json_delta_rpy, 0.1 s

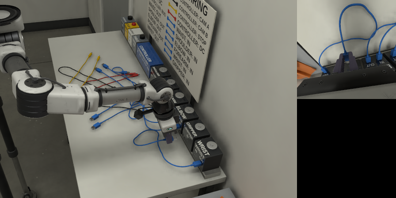R 722 -344 872, 21 -1 -98, 7 100 0, 15. Base. Camera 364 -1055 1696, 28 72 -64, 95 -31 6

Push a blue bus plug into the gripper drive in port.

{"arm": {"position": {"x": 6.4, "y": 0.5, "z": -5.4}, "rotation": {"roll": 0.2, "pitch": 0.2, "yaw": 0.6}, "grip": 0.00}}
